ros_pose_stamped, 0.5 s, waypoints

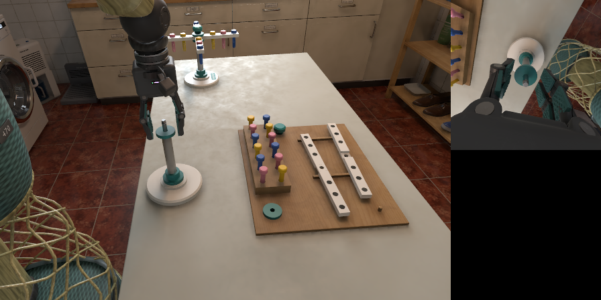R 538 -3 187, 1 0 -100, -100 -9 -1, 54. Base. Camera 624 -602 573, 6 78 -62, 99 -10 -2
pose: {position: {x: 0.5376, y: -0.0033, z: 0.1865}, orientation: {x: -0.739, y: 0.673, z: -0.001, w: 0.002}}
gripper: {position: 0.0536}
base: {forward: 0.0000, left: 0.0000, turn_left: 0.000}

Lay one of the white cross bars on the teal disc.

pose: {position: {x: 0.5420, y: -0.0029, z: 0.2259}, orientation: {x: -0.739, y: 0.673, z: -0.002, w: 0.002}}
